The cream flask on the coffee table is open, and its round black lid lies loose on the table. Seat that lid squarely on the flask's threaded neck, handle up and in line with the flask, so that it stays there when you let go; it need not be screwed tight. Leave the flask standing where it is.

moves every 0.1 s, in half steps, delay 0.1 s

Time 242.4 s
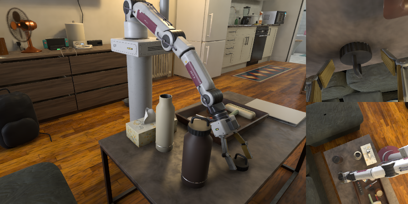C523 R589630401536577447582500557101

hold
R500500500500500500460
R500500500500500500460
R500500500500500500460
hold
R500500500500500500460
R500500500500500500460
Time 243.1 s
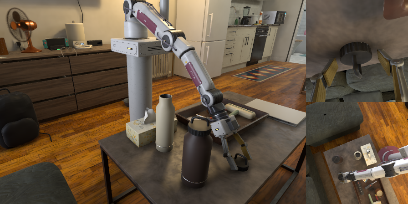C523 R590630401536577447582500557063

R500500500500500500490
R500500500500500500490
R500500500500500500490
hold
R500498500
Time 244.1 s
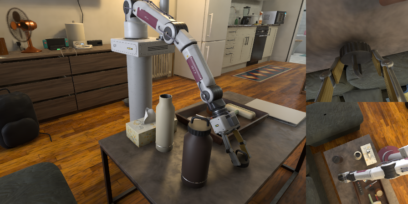C523 R588623401537576447582500557062

R466416515502504501500
R455410518
R443404522500506500500
R429398527500506500500
R417394533500508500500
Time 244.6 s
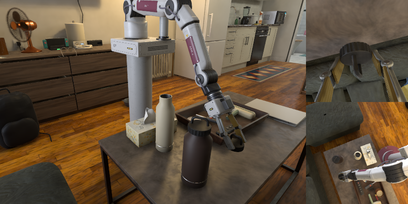C523 R579605405536576446584500555062

R407394537502510501500
R400394539502510501500
R399396538502512501500
R396398540501512502500
R396400540501512502500
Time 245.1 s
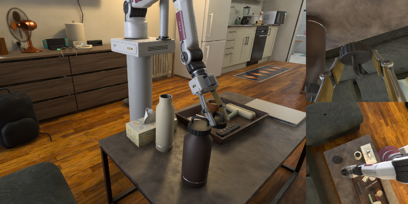C523 R561584413532576444587499549062

R395402541499512502500
R394404541500514500500
R391406542500514500500
R387412541502516501500
R382420544502516501500
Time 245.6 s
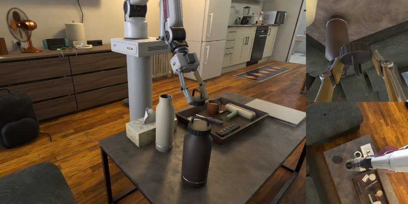C523 R540565421527576441591500541062

R380436545502518501500
R382454544500518500500
R399478538499518502500
R422496529499514502500
R453504517
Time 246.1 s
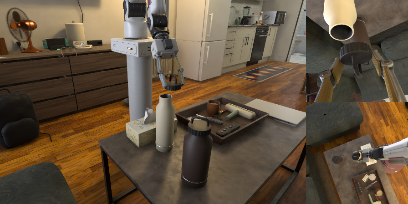C523 R518556429520576439595500531062

hold
hold
hold
hold
R498514501
R496528505
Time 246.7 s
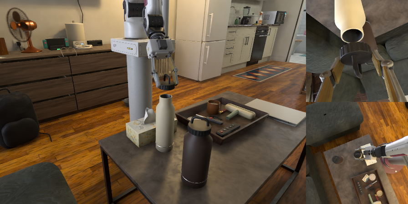C523 R515557430519576438596500529062

R496542505
R497544503500502500500
R499540502
R500532500
R500526500
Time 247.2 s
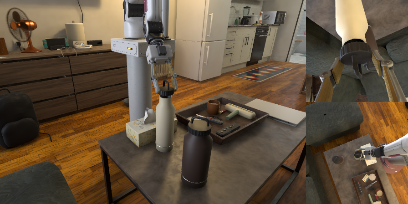C523 R515564431518577438596500528062

R500524500
R500522500
R500522500
R500516500
hold
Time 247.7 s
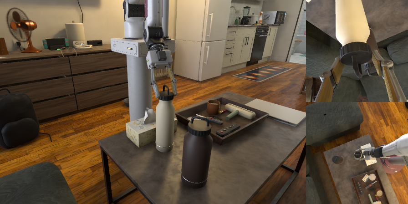C523 R515569431518577438596500528062

hold
hold
R500502500500500500534
hold
hold
R500502500
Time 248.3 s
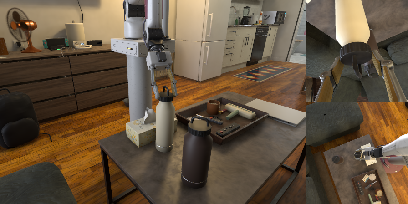C523 R515570431518577438596500528078

hold
hold
R498490506
R495472515
R490448533
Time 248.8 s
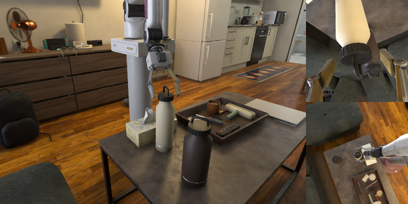C523 R515569432518576438596500528096

R484428552
R480416567
R477412577
R477420577
R480434567
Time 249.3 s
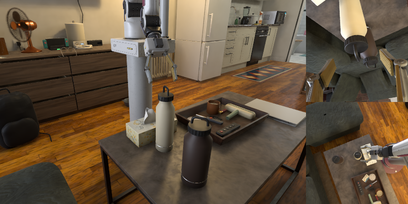C523 R511553444518576438596500528096

R486454548
R492474527
hold
hold
hold
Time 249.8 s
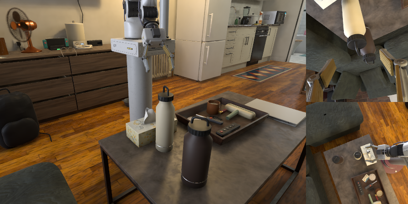C523 R509547450518576438596500528096

hold
R500500500
hold
hold
hold
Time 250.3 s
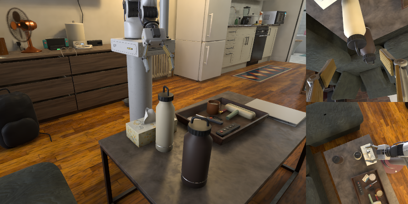C523 R509547450518576438596500528096

hold
hold
hold
hold
hold
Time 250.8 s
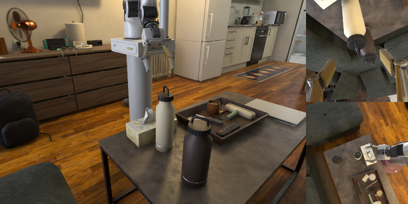C523 R509547450518576438596500528096

done
